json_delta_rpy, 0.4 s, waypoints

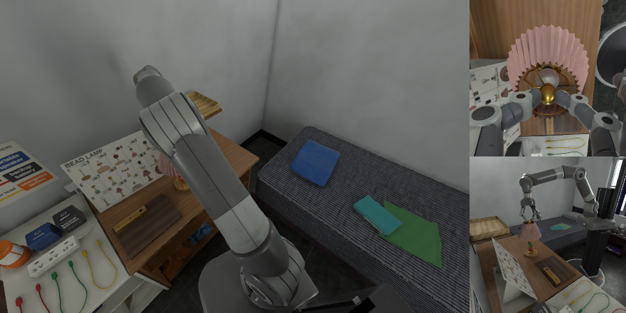R 698 128 1104, 0 0 -100, -96 -28 0, 16, tips 0 -20 176, 30 95 176, 0 19 178, -30 95 176. Base. Camera 13 123 1649, 62 -29 -73, -43 -90 0

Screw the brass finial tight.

{"arm": {"position": {"x": 0.0, "y": 0.0, "z": 0.7}, "rotation": {"roll": 0.0, "pitch": -0.1, "yaw": 0.1}, "grip": 0.19, "thumb": {"thumb_x": 0.0, "thumb_y": -8.1, "thumb_z": -0.5}, "index": {"index_x": 0.0, "index_y": 7.0, "index_z": -3.0}, "middle": {"middle_x": 0.0, "middle_y": 8.0, "middle_z": -0.5}, "ring": {"ring_x": 0.0, "ring_y": 7.0, "ring_z": -3.0}}, "base": {"forward": -0.1, "left": 0.0, "turn_left": 0.0}}
